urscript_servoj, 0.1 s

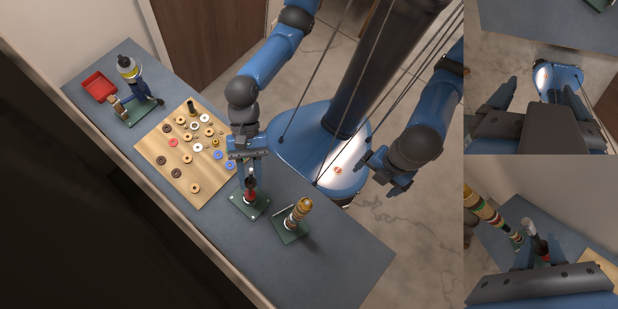R joints -15 10 97 28 -68 143, 588 17 192, 48 58 -66, 77 -64 -1, 29. L joints 5 -14 125 0 -111 -5, 338 240 125, 0 0 -100, 0 -100 0, 94. Torso joints 726. Base. Camera 759 161 892, -25 -30 -92, -70 72 -5
servoj([-0.2533, 0.1801, 1.6975, 0.4930, -1.1851, 2.5010]) # right
rq_move(175) # right
servoj([0.0939, -0.2413, 2.1806, -0.0001, -1.9393, -0.0939]) # left
rq_move(0) # left
set_torso([0.726])
set_base([0.000, 0.000, 0.0000])

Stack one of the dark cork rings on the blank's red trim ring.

servoj([-0.2562, 0.1594, 1.5655, 0.5195, -1.0475, 2.4290]) # right
rq_move(182) # right
set_base([0.000, 0.000, 0.0002])
